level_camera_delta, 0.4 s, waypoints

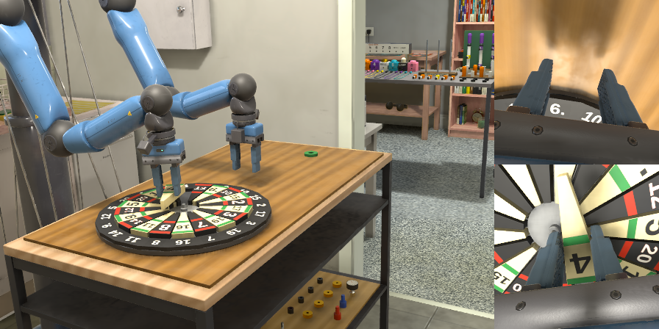R -214 483 1411, 5 100 -2, -99 5 14, 33. L -26 499 1636, 0 100 0, 86 0 -51, 53. Base. Camera 569, -1 29 96, 100 5 0

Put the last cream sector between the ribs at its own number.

R518500557500488499492 L557500578500499500500 B500500500
